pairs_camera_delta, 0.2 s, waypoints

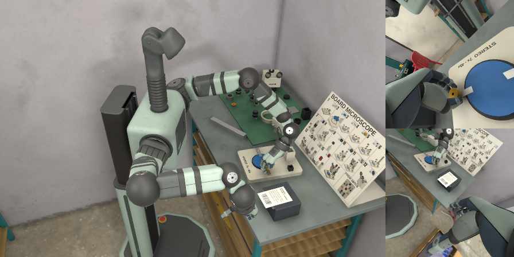R 135 271 1160, -42 59 69, 84 -3 54, 81, tips 13 -10 103, 18 89 104, 3 90 105, -11 90 102. L 327 175 1593, 3 78 63, 84 -36 41, 17, tips 14 -23 104, 20 -51 105, 5 -53 105, -8 -37 47. Base. Camera 1209, -4 -77 -64

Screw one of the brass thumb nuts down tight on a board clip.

R: position x=+0 y=+1 z=+0 thumb thumb_x=+0 thumb_y=+0 thumb_z=+0 index index_x=+0 index_y=+0 index_z=+0 middle middle_x=+0 middle_y=+0 middle_z=+0 ring ring_x=+0 ring_y=+0 ring_z=+0 | L: position x=+0 y=+2 z=+1 rotation rx=+0.6 ry=+22.1 rz=+18.7 grip=-15 thumb thumb_x=-1 thumb_y=-23 thumb_z=-9 index index_x=-1 index_y=+7 index_z=-2 middle middle_x=+0 middle_y=+10 middle_z=-4 ring ring_x=+0 ring_y=+1 ring_z=+1 | base forward=+0 left=+0 turn_left=+0.0
